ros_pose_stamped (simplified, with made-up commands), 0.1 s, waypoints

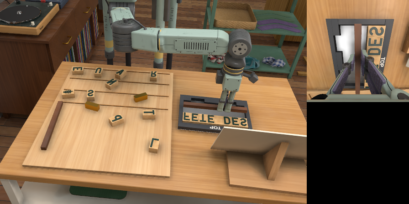R 522 517 56, -1 0 -100, 98 22 -1, 15. Base. Camera 1369 521 728, -73 -23 -64, -33 94 3
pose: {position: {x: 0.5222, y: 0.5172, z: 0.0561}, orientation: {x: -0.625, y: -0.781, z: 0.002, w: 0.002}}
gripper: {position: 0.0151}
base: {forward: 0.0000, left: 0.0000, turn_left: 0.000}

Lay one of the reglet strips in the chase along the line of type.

pose: {position: {x: 0.5216, y: 0.5174, z: 0.0456}, orientation: {x: -0.625, y: -0.781, z: 0.012, w: -0.013}}
gripper: {position: 0.0091}
base: {forward: -0.0001, left: -0.0002, turn_left: -0.001}
